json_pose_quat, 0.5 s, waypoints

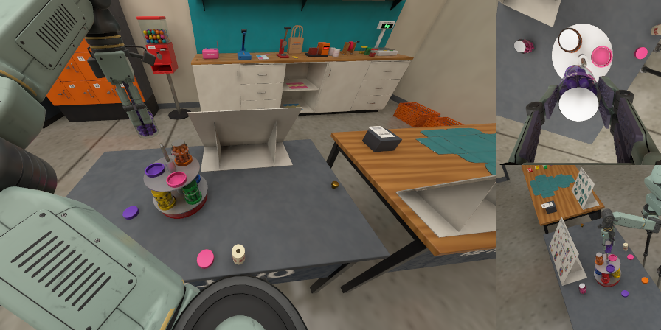R 703 244 1148, 0 -1 -100, -92 -39 1, 54. Base. Camera 238 -9 1354, 73 -8 -68, -11 -99 0
{"arm": {"position": [0.703, 0.244, 1.148], "rotation": [0.004, 0.833, -0.553, 0.001], "gripper": 0.054}, "base": [0.000, 0.000, 0.000]}

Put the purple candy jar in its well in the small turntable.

{"arm": {"position": [0.701, 0.280, 1.045], "rotation": [0.001, 0.833, -0.553, 0.000], "gripper": 0.045}}
